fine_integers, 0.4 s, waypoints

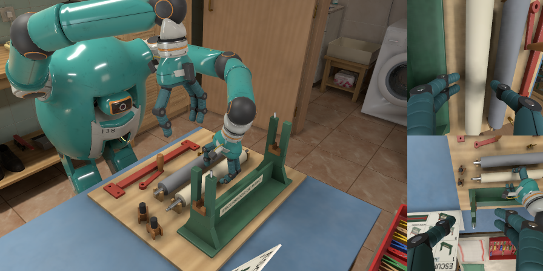R 608 -94 315, 16 1 -99, -9 100 -1, 70, tips 0 -44 145, 12 43 147, -12 43 147. L 557 79 66, -29 -2 -96, -95 -10 30, 54, tips 0 36 146, 12 -35 146, -12 -35 146. Base. Camera 1087 -497 671, -61 59 -53, 69 73 3
60762,-9427,31539,-1406,29740,5,6966,0,-4409,14549,1151,4265,14670,-1151,4269,14679,55653,7940,6650,21594,-19479,-3013,5447,0,3632,14555,1151,-3534,14647,-1151,-3514,14630,0,0,0

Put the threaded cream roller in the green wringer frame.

60764,-9424,31538,-1424,29755,15,7025,0,-4459,14535,1151,4303,14671,-1152,4307,14680,54879,7791,4289,21588,-19479,-3005,5509,0,3659,14558,1152,-3519,14650,-1152,-3508,14626,-70,-34,3
